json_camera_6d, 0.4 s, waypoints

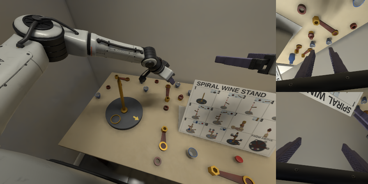R 370 -128 371, -14 -41 90, -99 11 -10, 128. L 186 -71 581, 56 24 79, -57 -59 58, 43. Base. Head 14 46. Camera 561, 0 -70 -72
{"right": {"position": [0.370, -0.128, 0.371], "rotation": [0.056, 0.907, 0.418, -0.989, 0.107, -0.100], "gripper": 0.128}, "left": {"position": [0.186, -0.071, 0.581], "rotation": [-0.601, 0.774, 0.197, -0.567, -0.587, 0.578], "gripper": 0.043}, "base": [0.000, 0.000, 0.000], "head": [0.249, 0.800]}

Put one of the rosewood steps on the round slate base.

{"right": {"position": [0.370, -0.128, 0.371], "rotation": [0.056, 0.907, 0.418, -0.989, 0.108, -0.101], "gripper": 0.128}, "left": {"position": [0.214, 0.021, 0.683], "rotation": [-0.590, 0.807, -0.021, -0.710, -0.507, 0.489], "gripper": 0.043}, "base": [0.000, 0.000, 0.000], "head": [0.249, 0.800]}
